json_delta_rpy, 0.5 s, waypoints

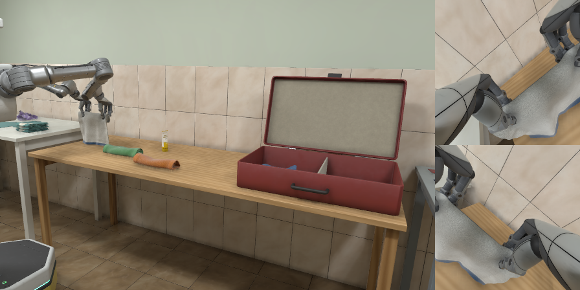R 741 -98 211, 0 0 -100, 100 10 0, 8, tips 15 33 135, 27 57 137, 6 57 137, -11 53 133. L 742 82 212, 0 1 -100, -99 10 0, 7, tips 15 -31 135, 26 -54 136, 9 -55 137, -12 -54 132. Base. Camera -894 -1730 518, 88 42 -22, 43 -90 3

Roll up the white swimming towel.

{"right": {"position": {"x": -73.3, "y": -1.4, "z": -56.1}, "rotation": {"roll": 0.0, "pitch": 0.0, "yaw": 0.3}, "grip": 0.00, "thumb": {"thumb_x": 7.0, "thumb_y": 49.8, "thumb_z": -24.3}, "index": {"index_x": -8.5, "index_y": -28.0, "index_z": -14.4}, "middle": {"middle_x": -0.3, "middle_y": -17.3, "middle_z": -9.5}, "ring": {"ring_x": 0.2, "ring_y": -8.0, "ring_z": -3.8}}, "left": {"position": {"x": -73.5, "y": 0.0, "z": -56.7}, "rotation": {"roll": 0.0, "pitch": 0.1, "yaw": -0.2}, "grip": 0.00, "thumb": {"thumb_x": 7.0, "thumb_y": -47.7, "thumb_z": -23.1}, "index": {"index_x": -8.6, "index_y": 26.1, "index_z": -13.7}, "middle": {"middle_x": -3.9, "middle_y": 15.9, "middle_z": -9.0}, "ring": {"ring_x": 0.2, "ring_y": 2.5, "ring_z": -1.1}}}
